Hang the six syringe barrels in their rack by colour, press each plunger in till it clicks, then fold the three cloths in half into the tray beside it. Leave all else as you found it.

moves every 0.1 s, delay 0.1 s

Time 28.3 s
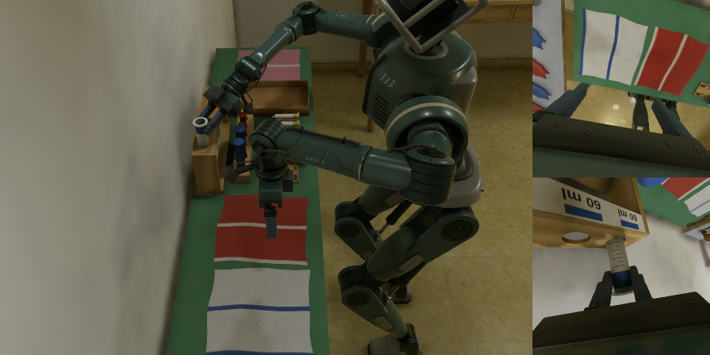C544 R444745557437549440569500427030e525711649 L494725457500600501504499600110e561665422

R500506500
R500506500
R500506500500501500500
R500505501
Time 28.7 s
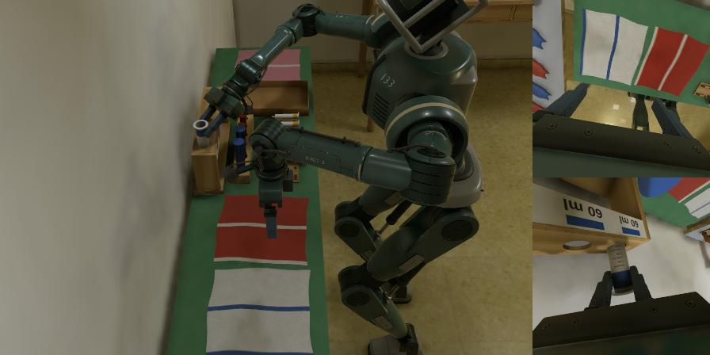C544 R444747557436549440568500427030e525713649 L494725457500600501504499600110e561665422

R500506501
R500506501e499499499
R500506500
R500505500
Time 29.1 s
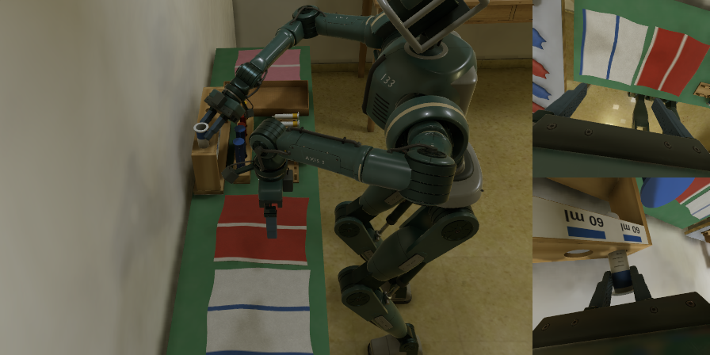C544 R444749557436548440568500427030e525714649 L494725457500600501504499600110e561665422

R500506501
R500506501
R500506501
R500506501
